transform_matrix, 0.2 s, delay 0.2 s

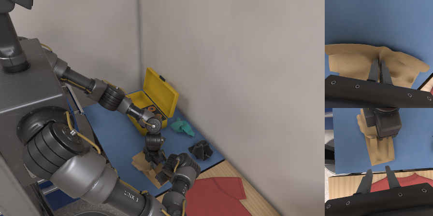R 450 -153 103, 7 37 -93, 98 15 13, 34. L 470 -11 14, 0 0 -100, 19 -98 0, 6. Base. Camera 88 -672 1072, 41 64 -65, 85 -52 3
right matrix: -0.184 0.981 0.068 0.450 0.918 0.146 0.369 -0.153 0.352 0.130 -0.927 0.103; gripper: 0.034
left matrix: 0.982 0.187 0.000 0.470 0.187 -0.982 -0.002 -0.011 -0.001 0.002 -1.000 0.014; gripper: 0.006
base: 0.000 0.000 0.000

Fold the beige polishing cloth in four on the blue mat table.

right matrix: -0.184 0.981 0.067 0.451 0.918 0.146 0.369 -0.153 0.352 0.130 -0.927 0.103
left matrix: 0.982 0.188 0.000 0.470 0.188 -0.982 0.000 -0.010 0.000 0.000 -1.000 0.011; gripper: 0.000
base: 0.000 0.000 -0.001
